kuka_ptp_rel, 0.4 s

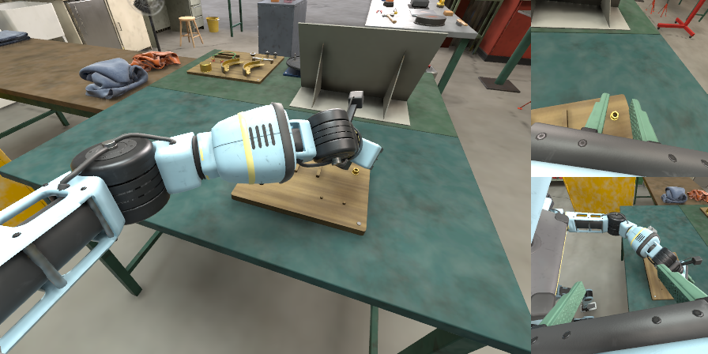R joints 114 48 -21 120 -57 91 -6, 345 -166 396, 14 81 -57, 98 -4 19, 110. L joints 110 6 -83 73 -137 50 48, 695 -101 84, 69 -42 -58, -52 -85 0, 32. Torso joints 374. Camera 207 18 421, 72 16 -68, 22 -98 0

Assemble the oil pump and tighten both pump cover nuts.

R: PTP_REL {A1 -0.14, A2 0.10, A3 0.09, A4 0.04, A5 0.05, A6 -0.01, A7 -0.07}
L: PTP_REL {A1 -2.39, A2 -0.45, A3 -0.53, A4 -1.22, A5 -2.29, A6 -2.12, A7 0.63}
